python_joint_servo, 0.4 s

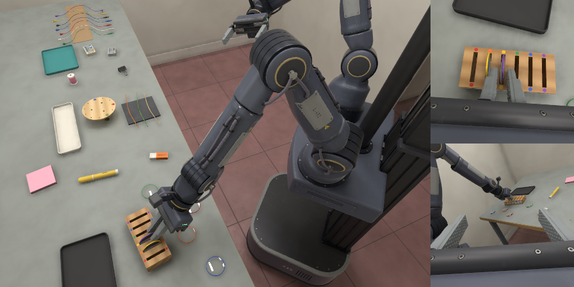R joints 1 27 -8 104 69 84 68, 444 -61 1077, -2 100 -7, 94 -1 -33, 110. L joints 2 31 -48 111 34 -7 163, 421 562 855, 35 53 -77, 83 -55 0, 14. Torso joints 467. Camera 154 777 1609, 26 -58 -78, -90 -43 2
right.servo_j([0.017, 0.472, -0.148, 1.810, 1.197, 1.462, 1.186])
right.gripper.move(0.110)
left.servo_j([0.028, 0.548, -0.829, 1.935, 0.591, -0.118, 2.854])
left.gripper.move(0.014)
torso.move(0.467)

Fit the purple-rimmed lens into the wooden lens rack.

left.servo_j([0.025, 0.549, -0.833, 1.935, 0.592, -0.116, 2.854])
left.gripper.move(0.000)
